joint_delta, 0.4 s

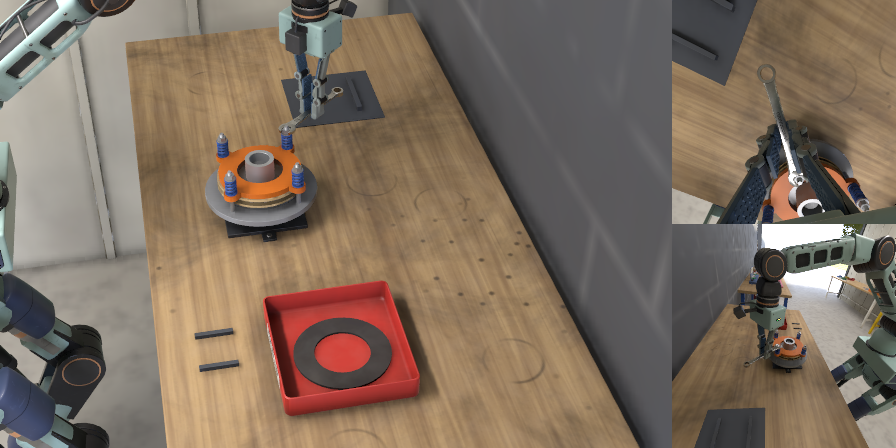R joints 2 46 23 62 -17 76 -23, 639 109 137, -1 0 -100, 67 -74 0, 12. Torso joints 328. Base. Camera 363 -1563 1231, 14 76 -63, 98 -19 -1

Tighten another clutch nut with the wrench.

R495511472473518511596488 B500500500
